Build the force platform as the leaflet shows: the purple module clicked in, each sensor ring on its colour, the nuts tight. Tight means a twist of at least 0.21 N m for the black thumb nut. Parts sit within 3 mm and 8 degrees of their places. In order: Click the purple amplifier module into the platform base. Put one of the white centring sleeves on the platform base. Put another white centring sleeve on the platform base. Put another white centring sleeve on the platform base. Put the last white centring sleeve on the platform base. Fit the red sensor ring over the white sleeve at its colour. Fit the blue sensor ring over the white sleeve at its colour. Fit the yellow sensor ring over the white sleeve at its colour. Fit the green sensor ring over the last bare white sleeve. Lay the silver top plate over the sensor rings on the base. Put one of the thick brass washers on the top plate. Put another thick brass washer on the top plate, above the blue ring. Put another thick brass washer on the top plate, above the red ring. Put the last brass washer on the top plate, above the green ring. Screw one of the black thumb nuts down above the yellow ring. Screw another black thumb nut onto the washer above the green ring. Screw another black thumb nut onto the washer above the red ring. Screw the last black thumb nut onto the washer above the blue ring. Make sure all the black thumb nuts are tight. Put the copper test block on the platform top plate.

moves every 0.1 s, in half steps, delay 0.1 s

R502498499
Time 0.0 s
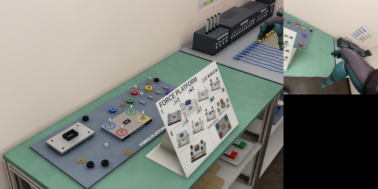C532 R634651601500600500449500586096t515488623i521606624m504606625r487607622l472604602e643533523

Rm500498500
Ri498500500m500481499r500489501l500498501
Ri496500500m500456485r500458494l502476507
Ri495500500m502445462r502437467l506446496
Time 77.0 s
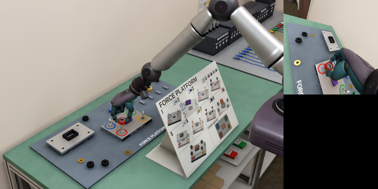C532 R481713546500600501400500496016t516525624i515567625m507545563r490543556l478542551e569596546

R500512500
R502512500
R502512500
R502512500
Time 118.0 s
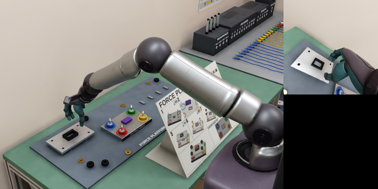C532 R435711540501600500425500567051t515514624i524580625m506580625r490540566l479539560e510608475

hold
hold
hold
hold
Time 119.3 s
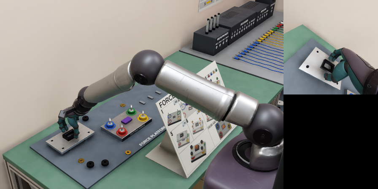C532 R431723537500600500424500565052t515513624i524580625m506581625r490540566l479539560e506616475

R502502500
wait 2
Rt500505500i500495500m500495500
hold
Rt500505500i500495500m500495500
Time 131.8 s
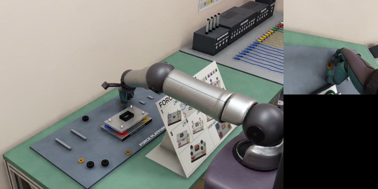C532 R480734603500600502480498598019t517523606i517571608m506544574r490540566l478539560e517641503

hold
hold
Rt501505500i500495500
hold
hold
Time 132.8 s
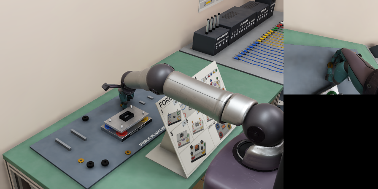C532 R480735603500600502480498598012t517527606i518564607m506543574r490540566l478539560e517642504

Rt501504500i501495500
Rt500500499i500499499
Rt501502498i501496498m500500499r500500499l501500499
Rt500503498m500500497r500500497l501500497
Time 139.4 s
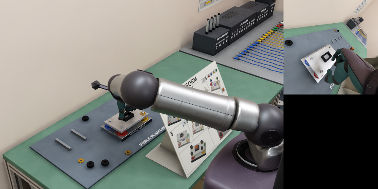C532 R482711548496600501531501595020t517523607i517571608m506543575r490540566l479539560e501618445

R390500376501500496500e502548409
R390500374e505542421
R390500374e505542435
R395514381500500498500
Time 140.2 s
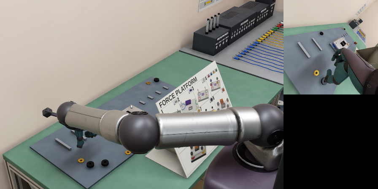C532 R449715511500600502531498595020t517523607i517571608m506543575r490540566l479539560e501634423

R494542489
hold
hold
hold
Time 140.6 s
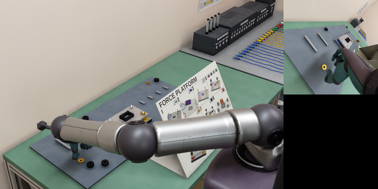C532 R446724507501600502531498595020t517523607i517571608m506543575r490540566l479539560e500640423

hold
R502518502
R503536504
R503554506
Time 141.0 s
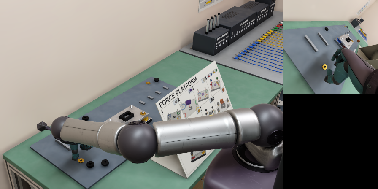C532 R446725507500600502531498595020t517523607i517571608m506543575r490540566l479539560e500640424

R503558504
R505550503
R504538501
R504522501
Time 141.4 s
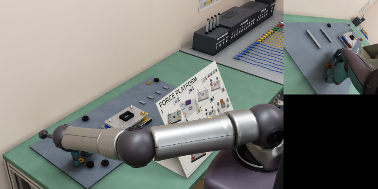C532 R446734508501600502531498595020t517523607i517571608m506543575r490540566l479539560e500645426

R502510500
hold
Ri500499500
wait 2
R502502500t501505500i501495500
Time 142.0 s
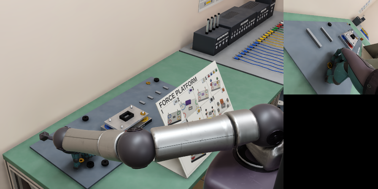C532 R446735508500600502531498595020t517523606i517571607m506543575r490540566l479539560e500647426

R502500500
hold
Ri500496501
Ri500496501
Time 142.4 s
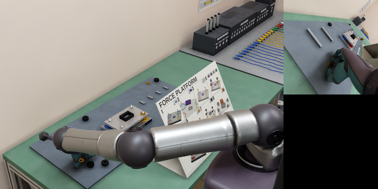C532 R446735508500600501531499595015t517526606i518567607m506543575r490540566l479539560e500647426

Rt500498500i500496500
Ri500495500
hold
Ri501495501
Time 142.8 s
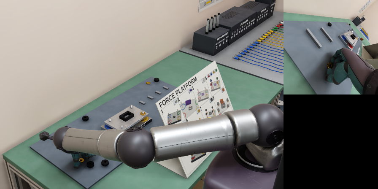C532 R446735508500600502531498595013t517525606i518563607m506543574r490540566l479539560e500647426

Ri501495501
hold
Ri500495500
Ri500495500
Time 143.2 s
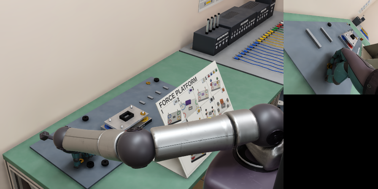C532 R446735509500600502532498595012t517524606i519559608m506543574r490540566l479539560e500647426

R501500496t500501500i500498499
R501492496t500504500i500497498m500500498r500500498l500500498
R501484496t500504499m500500497r500500497
R502472498t500504499i501495498m500500497l501500497
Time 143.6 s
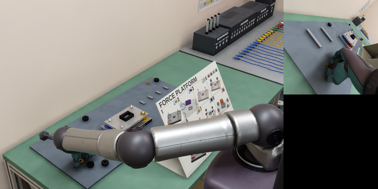C532 R446735508500600502531498595010t517525607i518558608m506543573r490540565l478539559e500647426

R502460500m500500497r500500497e501482492
R504444501i501494497m500500497r500500497l501501497e503472490
R505428505m500500497e505460489
R513416524m500500497r500500497l500500498e502450500
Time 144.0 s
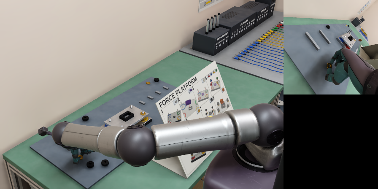C532 R446729508501600502531498595010t518527607i518559609m506543570r490540561l479540556e500644425

R527416551m500500497l500500498
R542436583m500500497r500501497l500500498
R553460608
R561482623m500500497l500501498
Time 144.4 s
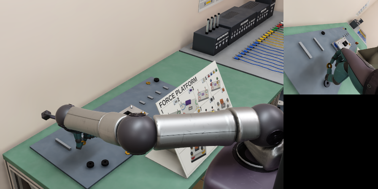C532 R449718514500600502531498595010t518527607i518559609m506543566r490540559l479540554e500635426

R564492626
R564496628m500501498r500501499e489496582
R564498626e491502584
R561500621
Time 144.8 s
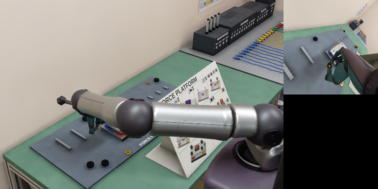C532 R459716536501600501531499595010t518527607i518559609m506544563r490541557l478541552e498632437

R556502611t499503498m500501500r499501499l500501499
R547506590
R536510570
R524510543
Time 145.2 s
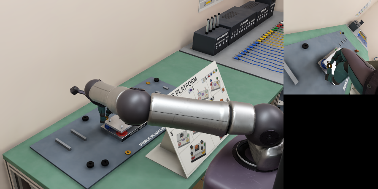C532 R467716553501600501531499595010t518527607i518559609m506545563r490542556l478542551e498632450

R513506522
R507502509
hold
hold
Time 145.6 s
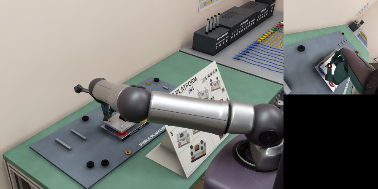C532 R469717557501600501531498595010t518527607i518559609m506545563r490542556l478542551e498633455

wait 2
R503500504495500495500
R503502508493500491500
R503506508493500491500
R505510505
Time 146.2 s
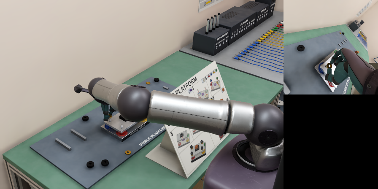C532 R469718558503600500531499595010t518527607i518559609m506545563r490542556l478542551e498633456

R504512501
R504512501
R502512500
R502512500
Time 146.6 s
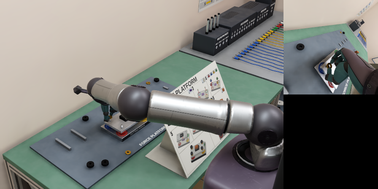C532 R469720558505600498531500595010t518527607i518559609m506545563r490542556l478542551e498635458

R502512500
R502514500
R502514500
R502512500
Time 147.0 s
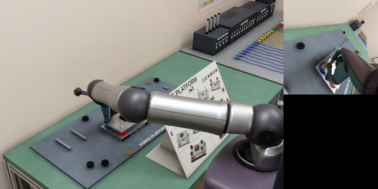C532 R470722558505600498531500595010t517527607i518559609m506545563r490542556l478542551e498636459

R502508500t498502498r500501500
hold
R502502502
Rt500501498i501495497l501500501
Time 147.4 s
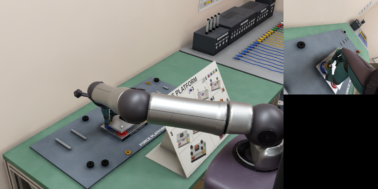C532 R469723558505600498531500595010t517527607i518559609m506545563r490543556l478542551e498637459

Rt500500499i501496498m500499502r500499502l501499502
Rm500499503r500499503
Ri501497498r500499502
R502498500i500499500m500501499r500501499l500500499
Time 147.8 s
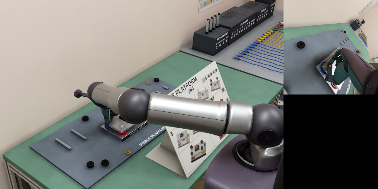C532 R469724558505600498531500595011t516526607i518559609m506544565r490542558l479541552e498637459

Rt500499500i500501500r500500498
Rt499497500i499504500m500501498r500500498l500501499
Rt499494502i499506500m500500499r500501499
Rt500495500i498512500m500499504r500499504l500500501
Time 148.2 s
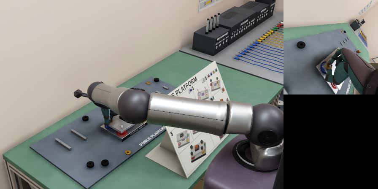C532 R469724558505600498531500595012t516526606i518559609m506545564r490542557l478541552e498637459

Rt501500499i499509499m500498507r500499504l501497503
Rt501502499m500498508r500497505l500498504
R504494499m500500506r500499505l501498504
R504476497l500500505
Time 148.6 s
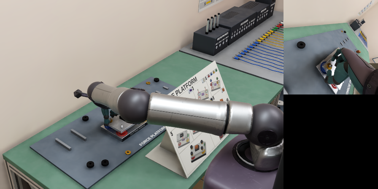C532 R469724558505600498531500595021t516521607i517570608m506543569r490541560l478540554e498637459

R507454491500504500500m500501502r500501503
R520432467500516502500r500500502l500500502
R534424439502532502500m500500501l501500501
R552438406503546504500e501466407
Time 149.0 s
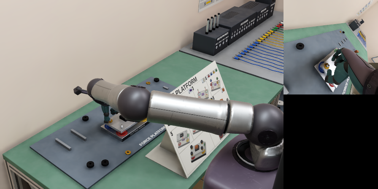C532 R470718557505600498533500594020t516523607i517571608m506544574r490541565l478539559e498634457

R564462380502554502500
R573484367502558502500
R576500362504560501500
R571528373504558501500
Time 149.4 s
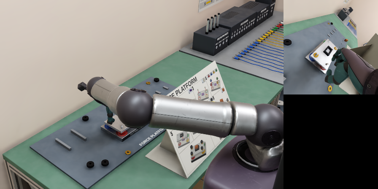C532 R478711540502600499557500582020t516523607i517571608m506544574r490540566l479539559e499628441

R560554391504556501500
R542572426502548500500e499554464
R527574458502538500500e494560489
R516554482502524498500e494544503
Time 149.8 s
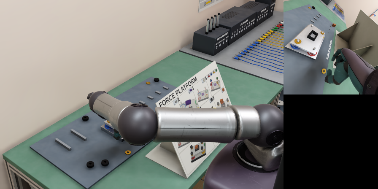C532 R488717522501600501579499562020t516523607i517571608m506544574r490540566l479539559e500631428

Re497520506
R504510497500506500500
hold
hold
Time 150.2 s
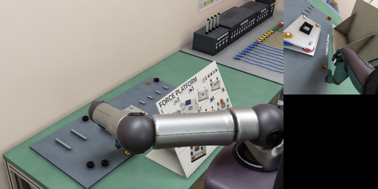C532 R489724520502600501585498553020t516523607i517571608m506544574r490540566l479539559e499637428

hold
R504518499
R504536499
R504554499
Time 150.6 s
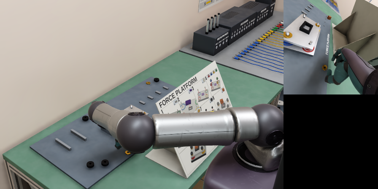C532 R489725520502600501585498553020t516523607i517571608m506544574r490540566l479539559e499637429

R504558499
R502550500e497538506
R502538500
R502522502
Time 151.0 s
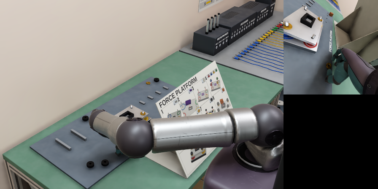C532 R489734520502600501585498553020t516523607i517571608m506544574r490540566l479539559e499642430

hold
hold
R504504499t501500500
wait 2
Rt501504501i500495501
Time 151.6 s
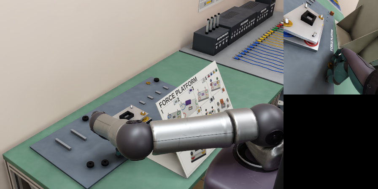C532 R489735520502600501585498553020t516523606i517571607m506544574r490540566l479539559e499644430

hold
hold
R502504500498500500500t501504500i501495500
Ri501495500
Ri501495500
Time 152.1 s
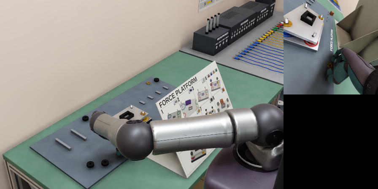C532 R489735520502600501585498553015t517525606i517566608m506544574r490540566l479539559e499644430

Rt500498500i500495500
Ri500495500
R502504500i500495500
hold
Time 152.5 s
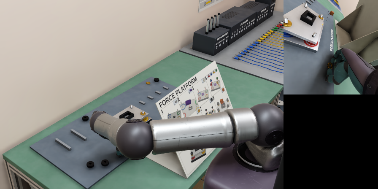C532 R490735520502600501585498553013t517525606i518562607m506544574r490540566l479539559e499644431

Ri500495500
hold
Ri500500501
Rt500503500i500498499m500500499
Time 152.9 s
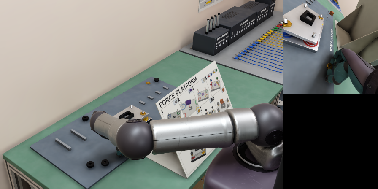C532 R490735520502600501585498553012t517524606i518559608m506544574r490540566l479539559e499644431

Rt501504499i501497498m500500497r500500497l500500498
hold
R502502500t501503500m500500497r500500497l500500497
R502496500i500495499m500500497r500500497
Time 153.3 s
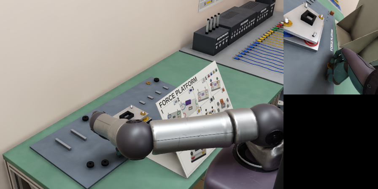C532 R489735520502600501585498553010t517526606i519560607m506544572r490540564l479539558e499644431

R502486500t500503499m500500497r500500497l501501498
R502478500i501494498m500500497r500500497l501501498
R502466500
R504452499m500500497r500501497l500500498
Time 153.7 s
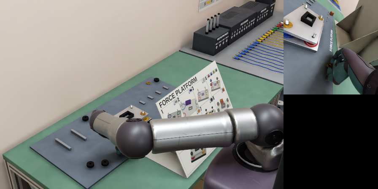C532 R489733520502600501585498553010t517527607i518560608m506544568r490540560l479540555e499643430

R504436501
R502416502m500500497l500500498
R502400502e510446483
R502392500m500501498r499501499l500501498
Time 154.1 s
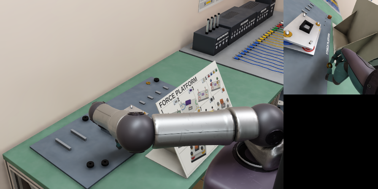C532 R489723520501600501585498553010t517527607i518560608m506544564r490541558l479540553e499637429

R504394499
R504408499
R504426501r500501499l500501499
R502452500
